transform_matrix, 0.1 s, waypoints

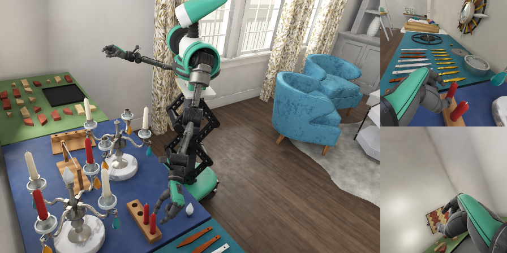R 497 -302 344, 81 57 -12, 53 -64 55, 14, tips 15 26 124, 15 68 126, 6 43 74, -10 40 66, -22 39 59. L 351 842 99, 66 25 -71, 35 -94 0, 19, tips 15 -23 124, 15 -71 126, 6 -43 74, -10 -41 66, -21 -40 59. Base. Camera 492 1474 891, -28 -80 -52, -96 28 9
right matrix: -0.242 0.529 0.814 0.497 0.512 -0.643 0.570 -0.302 0.824 0.554 -0.115 0.344; gripper: 0.014; thumb: 0.015 0.026 0.124; index: 0.015 0.068 0.126; middle: 0.006 0.043 0.074; ring: -0.010 0.040 0.066; little: -0.022 0.039 0.059
left matrix: 0.665 0.346 0.662 0.351 0.242 -0.938 0.247 0.842 0.707 -0.004 -0.708 0.099; gripper: 0.019; thumb: 0.015 -0.023 0.124; index: 0.015 -0.071 0.126; middle: 0.006 -0.043 0.074; ring: -0.010 -0.041 0.066; little: -0.021 -0.040 0.059
base: 0.000 0.000 0.000

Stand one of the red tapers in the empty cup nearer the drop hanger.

right matrix: -0.238 0.531 0.814 0.497 0.513 -0.643 0.569 -0.302 0.825 0.553 -0.119 0.344; gripper: 0.015; thumb: 0.015 0.027 0.124; index: 0.014 0.067 0.125; middle: 0.006 0.043 0.075; little: -0.021 0.040 0.059
left matrix: 0.662 0.339 0.669 0.370 0.242 -0.941 0.238 0.849 0.710 0.005 -0.705 0.080; gripper: 0.020; thumb: 0.015 -0.022 0.124; index: 0.016 -0.071 0.126
